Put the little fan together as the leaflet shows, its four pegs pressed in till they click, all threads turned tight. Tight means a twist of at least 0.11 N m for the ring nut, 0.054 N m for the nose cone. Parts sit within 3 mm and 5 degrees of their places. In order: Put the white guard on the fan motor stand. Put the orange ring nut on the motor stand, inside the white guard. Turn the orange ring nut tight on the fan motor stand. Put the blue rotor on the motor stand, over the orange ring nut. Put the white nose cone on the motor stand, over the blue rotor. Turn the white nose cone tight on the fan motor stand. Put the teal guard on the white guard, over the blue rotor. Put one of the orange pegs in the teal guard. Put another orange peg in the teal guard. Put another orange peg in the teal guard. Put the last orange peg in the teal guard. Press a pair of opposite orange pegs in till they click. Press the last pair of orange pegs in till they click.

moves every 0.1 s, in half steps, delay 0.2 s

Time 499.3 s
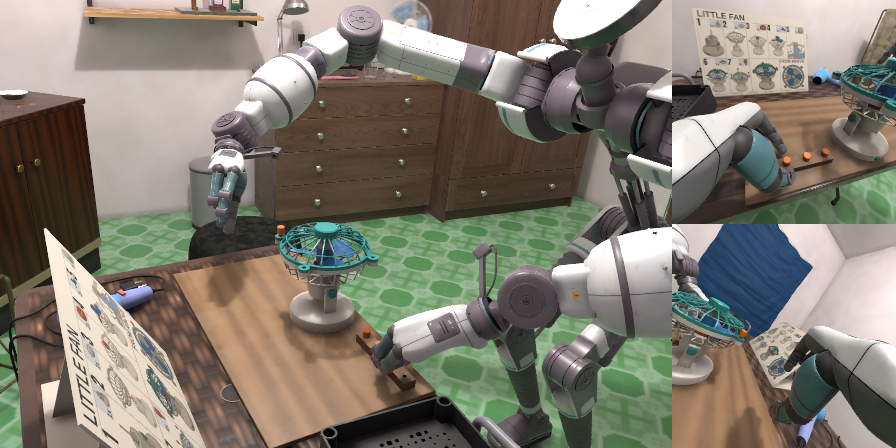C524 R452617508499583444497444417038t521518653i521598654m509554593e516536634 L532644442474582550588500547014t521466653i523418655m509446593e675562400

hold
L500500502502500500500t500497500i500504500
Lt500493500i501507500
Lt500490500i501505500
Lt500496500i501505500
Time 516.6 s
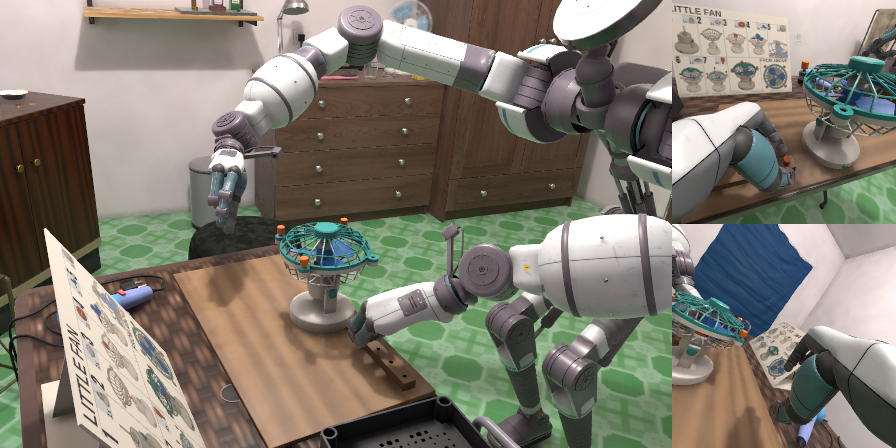C524 R452617508499583444497444417038t521518653i521598654m509554593e516536634 L522644460474582551589499546014t521467653i523418655m509446592e661563401

Rt502501500i500502500
Rt526513500i501518499m499501512
Rt557540489i505547490m497521546
Rt564566468i508559479m497580560
Rt537581449i511552473m498621527
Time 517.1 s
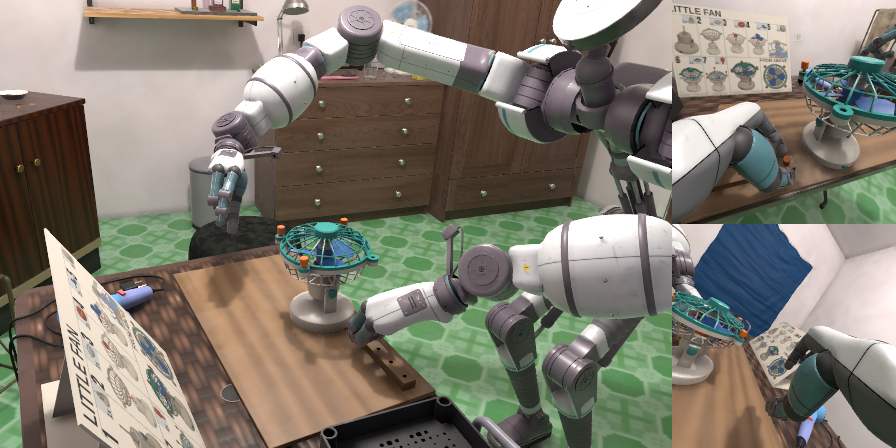C524 R452617508499583444497444417036t551531653i523620653m508556612e516536634 L522644460474582551589499546014t521467653i523418655m509446592e661563401

Rt493575448i512533475m501610484
Rt480547465i508516485
Rt488518486i503502498m501511491
Rt497496504i496484516m499484512
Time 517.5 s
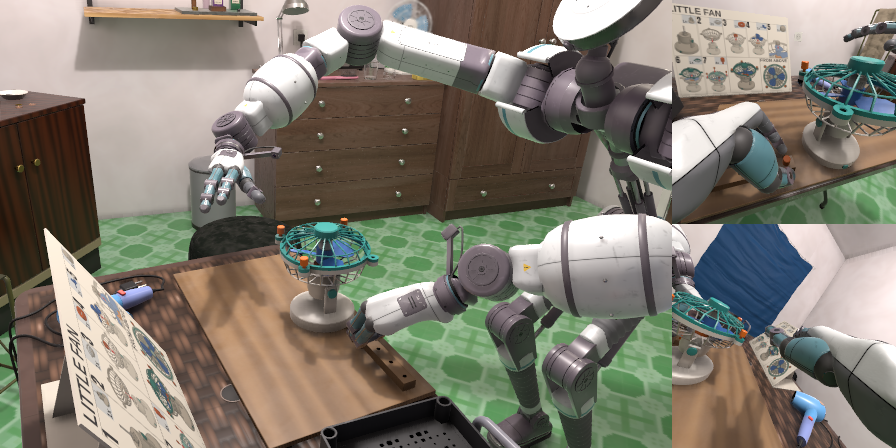C524 R452617508499583444497444417036t580623594i536674622m506685632e516536634 L522644460474582551589499546014t521467653i523418655m509446592e661563401

Rt496478516i489445534m499430525
Rt483461517i489408531m500386493
Rt468449507i495407513m503396452
Rt461449494i500441499m504444445
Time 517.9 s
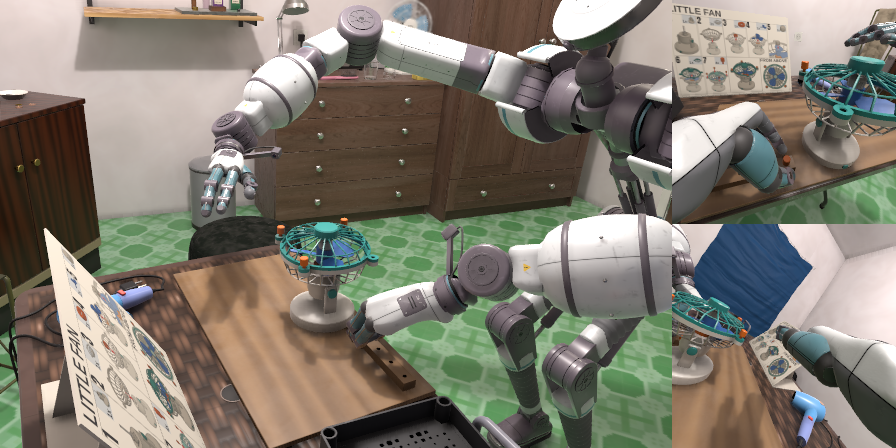C524 R452617508499583444497444417000t564598609i525602659m505586644e516536634 L522644460474582551589499546014t521467653i523418655m509446592e661563401

Rt474467492
Rt487486494i500493498m500497491
Rt493498494i501494498m500499493
R503498497t497498498i501495498m500500494 Lt500497500i500502500
